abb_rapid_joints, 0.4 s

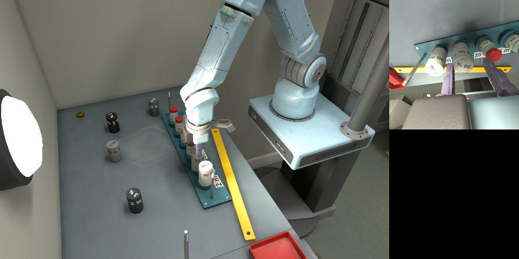R joints -17 32 0 119 -7 32 7, 482 127 119, 1 1 -100, 0 -100 -1, 50. Torso joints 501. Camera 710 698 736, -27 -71 -65, -94 35 0
MoveAbsJ [-16.8,32.1,-0.2,119.1,-7.4,32.4,7.5], vmax, fine, tool0;
g_MoveTo 50.1;
Set_torso [501.5];

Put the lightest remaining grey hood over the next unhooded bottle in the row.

MoveAbsJ [-9.1,36.6,0.0,106.2,-10.7,42.5,-2.2], vmax, fine, tool0;
